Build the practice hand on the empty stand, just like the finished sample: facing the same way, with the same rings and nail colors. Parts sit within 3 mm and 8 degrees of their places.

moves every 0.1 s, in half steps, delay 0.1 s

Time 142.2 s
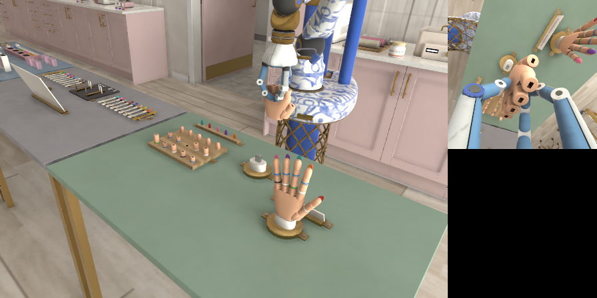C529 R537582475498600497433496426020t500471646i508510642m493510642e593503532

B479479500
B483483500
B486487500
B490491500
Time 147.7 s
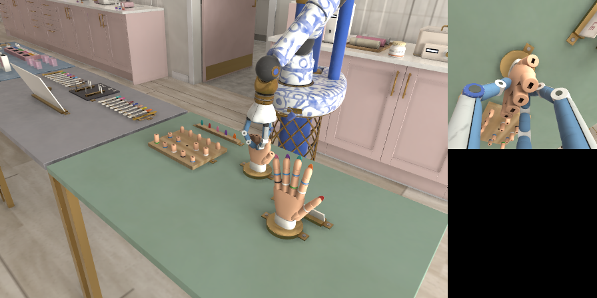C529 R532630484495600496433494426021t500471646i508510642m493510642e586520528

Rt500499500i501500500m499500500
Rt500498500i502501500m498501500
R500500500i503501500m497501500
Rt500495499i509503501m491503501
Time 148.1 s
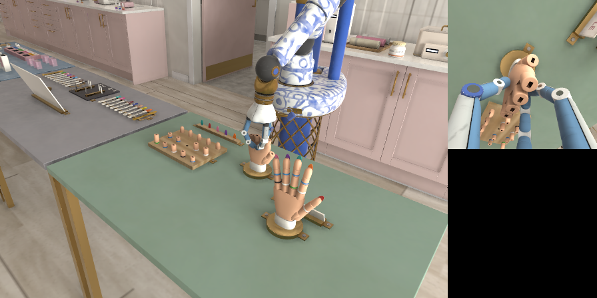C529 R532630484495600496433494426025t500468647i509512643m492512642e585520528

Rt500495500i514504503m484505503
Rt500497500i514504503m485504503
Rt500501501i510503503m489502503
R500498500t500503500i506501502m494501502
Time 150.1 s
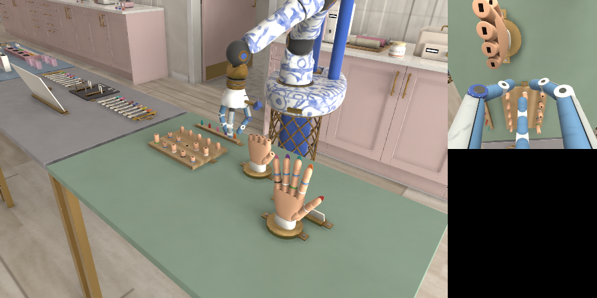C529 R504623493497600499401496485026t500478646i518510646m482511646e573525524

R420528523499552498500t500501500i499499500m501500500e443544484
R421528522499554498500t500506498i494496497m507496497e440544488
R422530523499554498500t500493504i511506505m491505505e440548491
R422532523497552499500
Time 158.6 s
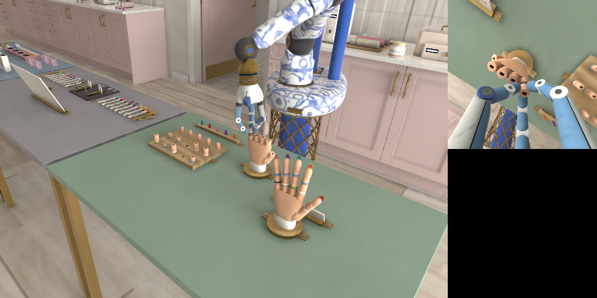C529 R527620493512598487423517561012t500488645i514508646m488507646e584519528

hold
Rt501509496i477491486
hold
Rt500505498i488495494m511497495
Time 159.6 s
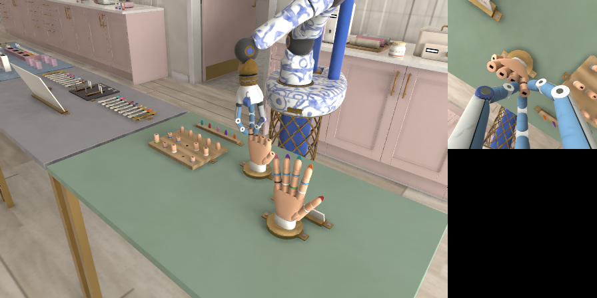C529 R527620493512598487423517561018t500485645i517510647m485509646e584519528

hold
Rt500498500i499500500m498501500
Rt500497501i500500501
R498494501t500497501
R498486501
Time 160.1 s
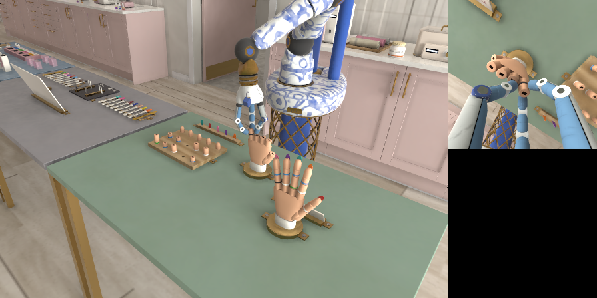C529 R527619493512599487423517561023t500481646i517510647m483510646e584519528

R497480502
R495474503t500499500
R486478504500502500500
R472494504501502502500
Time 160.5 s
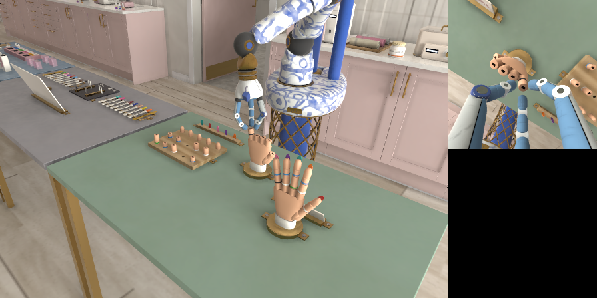C529 R524615494511599487423517562024t500480646i517510647m483510646e584517530

R452510502504502502500t500499500i501500500m499500500
R435524501505502504500
R423536502506502506500
R414544503506502506500e444556467
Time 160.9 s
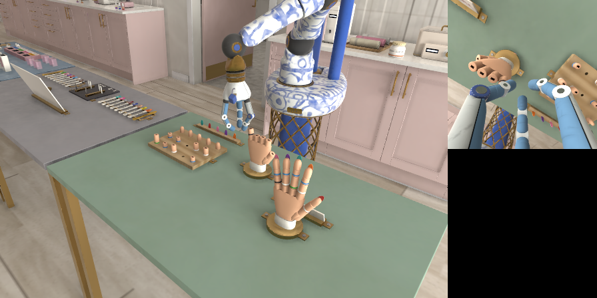C529 R511619494509599491423513563025t500479646i518510647m482510646e575523525

R409548503506504506500e439562470
R411550502504504507500e437562479
R411550502504502507500
R413550501505502508500
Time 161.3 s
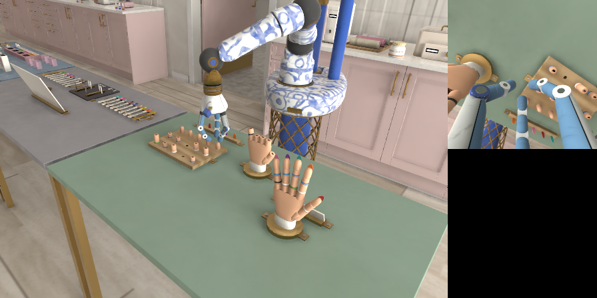C529 R489631494504600496425506566026t500479646i518510647m482510646e560538520

R425548501504502507500
R441544500503502505500
R458534501
R477524501500502504500
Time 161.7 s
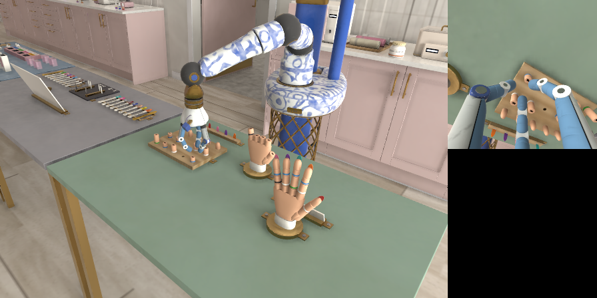C529 R477640494501600499426502567026t500479646i518510647m482510646e549549520

R491514501
R497506499
hold
hold
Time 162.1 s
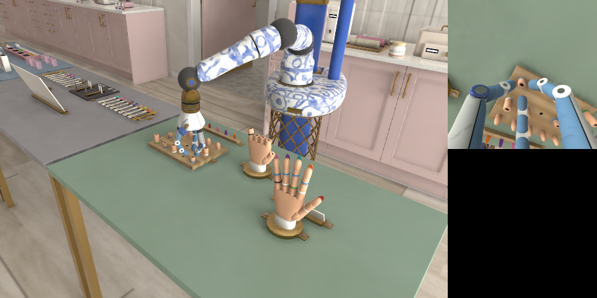C529 R476641494500600499426501567026t500479646i518510647m482510646e548550520

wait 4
R501506502
R501512502
R501522502501500497500
R501530502
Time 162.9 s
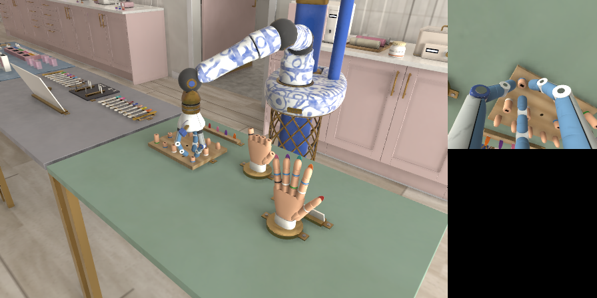C529 R477643495500600499426501567026t500479646i518510647m482510646e547552520

R500526500
R500516500
R500508500
hold
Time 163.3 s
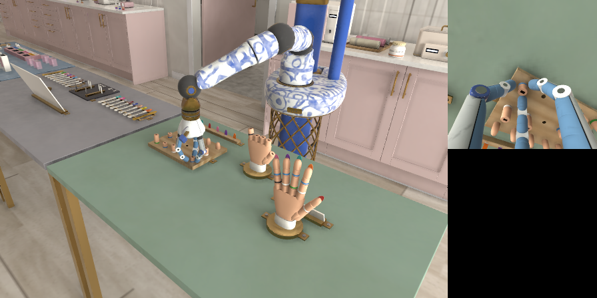C529 R477648495501600499426501567026t500479646i518510647m482510646e546554520

hold
Rt500502500i497499500m502499500
Rt500505500i495498500m504498500
Ri495497500
Rt500505500i495497500m504498500
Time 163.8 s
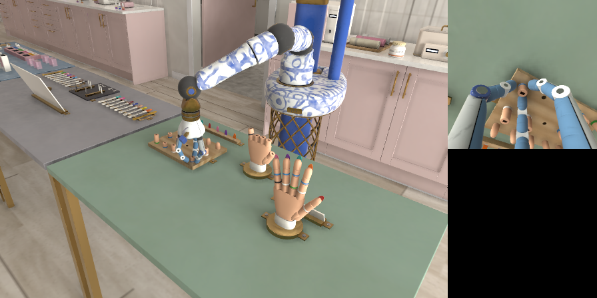C529 R477648495501600499426501567020t500482646i515509647m484509646e546554520

Rt500504500i495497499m504498500
Rt500505500i495497499m504498500
Rt500503498i495497497m504497497
Rt500508495i487493492m512493492
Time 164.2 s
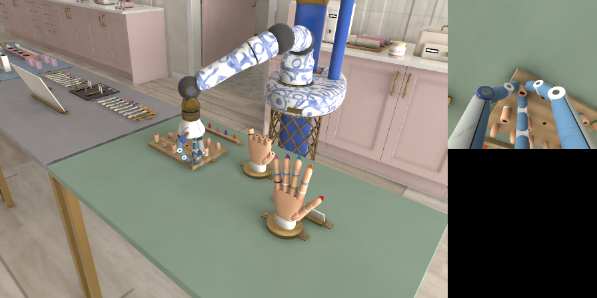C529 R477648495501600499426501567014t500486647i513507647m486508647e546554520

Rt500514492i480489487m519489488
Rt500515492i480489487m520489488
Ri482490488
hold
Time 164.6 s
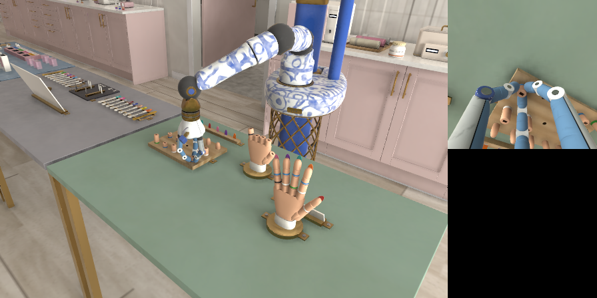C529 R477648495501600499426501567011t500486646i511506646m487507646e546554520

Rm519489488
hold
hold
R501490502e505500497
R501482502
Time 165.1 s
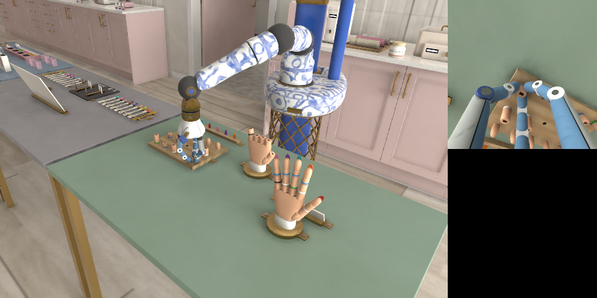C529 R477648495501600499426501567011t500486646i511506646m487507646e547554519

R504474500
R513466499499500498500
R531456500498500497500
R546448502497500495500
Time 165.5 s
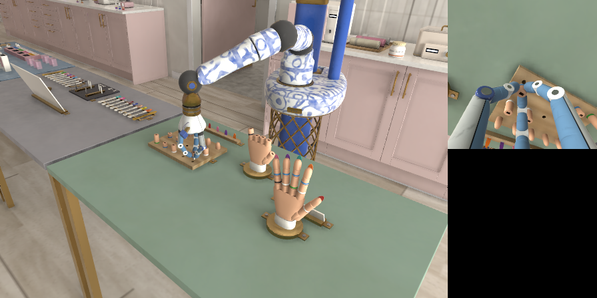C529 R479642495502600498426502567011t500486646i511506646m487507646e550548519

R560440502496500493500
R568436502495500492500
R574434500494500490500e554436513
R577436501494500490500e557440516
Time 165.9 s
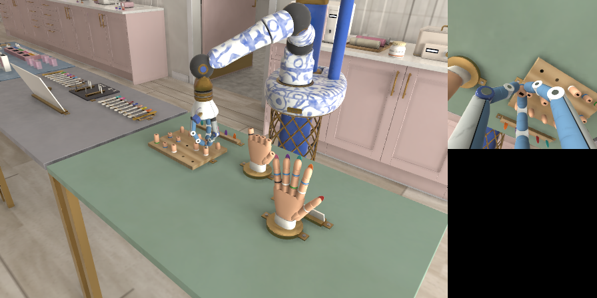C529 R495627495508599493426510567011t500486646i511506646m487507646e561534521

R578436500494498490500
R577438501495498492500
R574442500495500492500i483491490m519488488
R571448500495500492500
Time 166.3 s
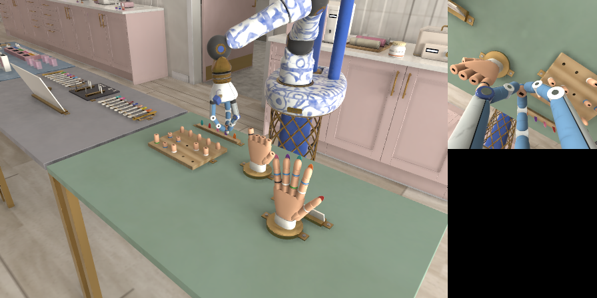C529 R512614495514598488427518565011t500486646i511506646m487507646e573520527

R559460500495500492500
R547472499496500493500
R529488498e520490509
R518500498501500497500
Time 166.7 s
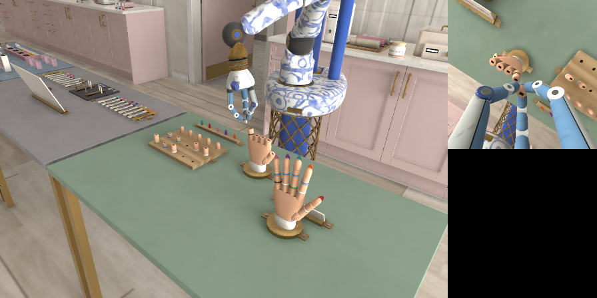C529 R523608495518597485427523565011t500486646i511506646m487507646e580514532

hold
hold
hold
hold
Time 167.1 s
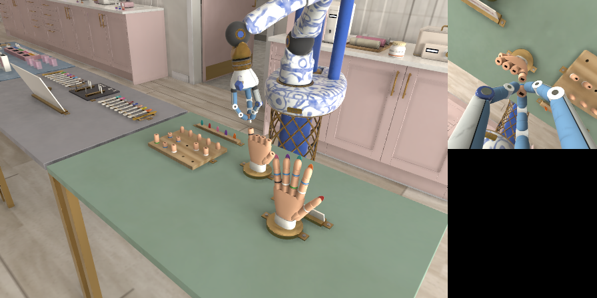C529 R524608495519597485428524565011t500486646i511506646m487507646e580514532

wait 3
R499502498498498501500
R501504497497494499500
R501506497497492499500
R501508497498490501500
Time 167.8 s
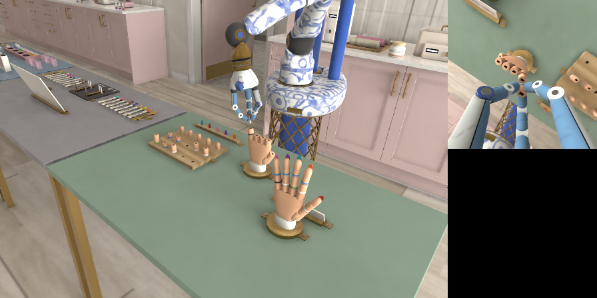C529 R524609495519597484426525562011t500486646i511506646m487507646e580514532

R501508497498492501500
R501508497
R500508500t499515492
R500508500
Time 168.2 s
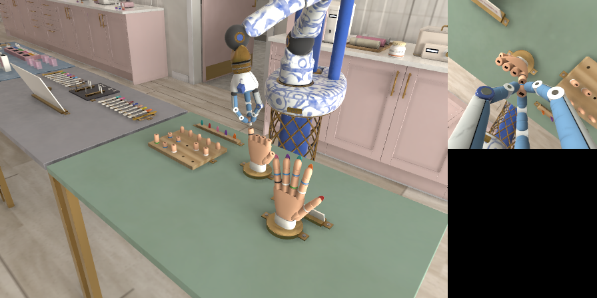C529 R524611494519597484423525559011t500486646i511506646m487507646e579515532

R502508499
R502508499
R502506499
R500504500
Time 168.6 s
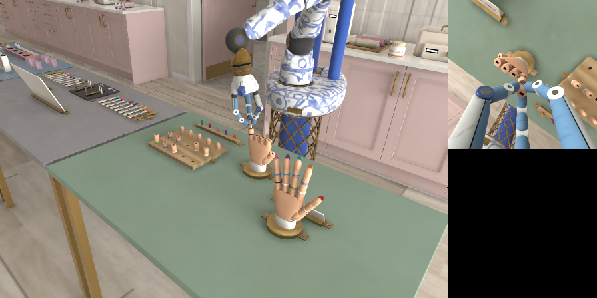C529 R524613494519597484423525559011t500486646i511506646m487507646e579515531

R500504500
R502506499
R502506499500502500500
R503506501
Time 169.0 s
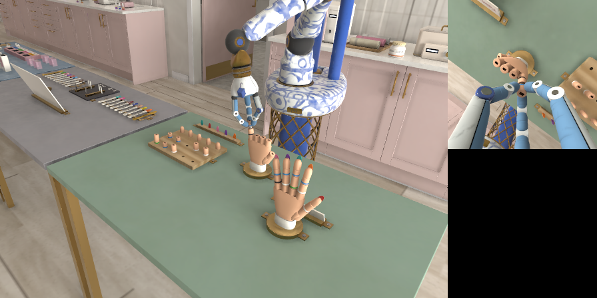C529 R525614493519597484423525559011t500486646i511506646m487507646e579516531

R503506501
R502506499
hold
R500502500
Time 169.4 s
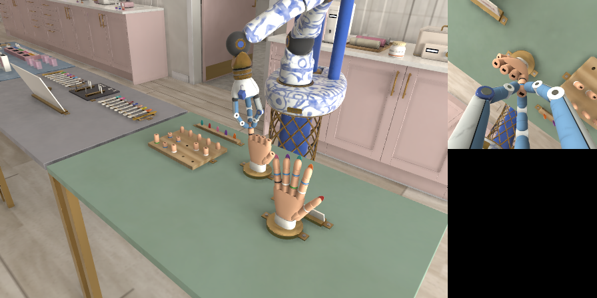C529 R525615493519597484424525560011t500486646i511506646m487507646e579516530

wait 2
Rt499512494i487494493m515491491
Rt500504498i496498498m505497497
Rt500499500i501500500m499500500
Rt500499500i501500500m499500500
Rt500498500i501501500m499501500
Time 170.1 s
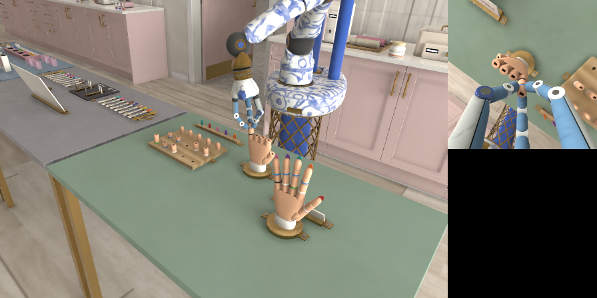C529 R525615493519597484424525559015t500484646i512507646m485508646e579516530

Rt500498500i502501500m498501500
Rt500497500i503502500m497501500
hold
Ri503502500m499501500
Rt500499500i503502500
R500498500t500499500m500501500
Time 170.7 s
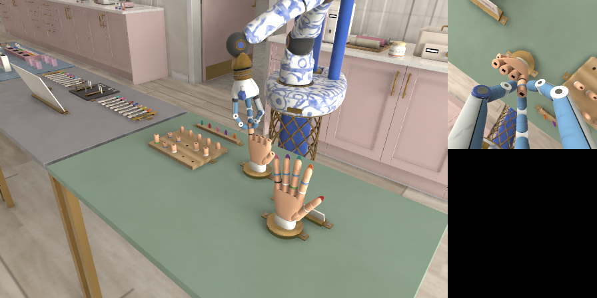C529 R525615493519597484424525559022t500481646i516509646m483509646e579516530

R498490501
R495480503t500499500
R494476506
R493476512
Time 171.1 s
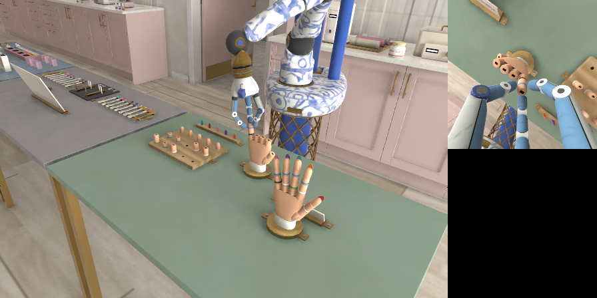C529 R524612494519597484424525559024t500480646i518510646m483510646e579515532

R486488526501496502500
R480504543503492505500t500502500i498499500m502499500e495498503
R473520562504486507500t500504500i496498500m504498500e491500501
R469530574504484507500e481498503
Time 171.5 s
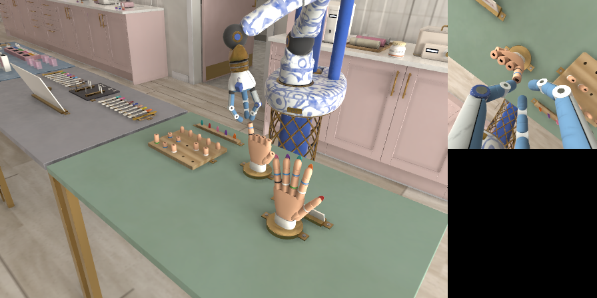C529 R521612501517597486420522556022t500481646i517510646m483510646e577513533

R464536585504482510500t500500501i499499500m501500500e473498503
R463542590505480511500t500504498i494496497m506496497e471502499
R464544592506480510500t500501500i499499500m501499500
R463546590506480510500t500504498i495497498m505497498
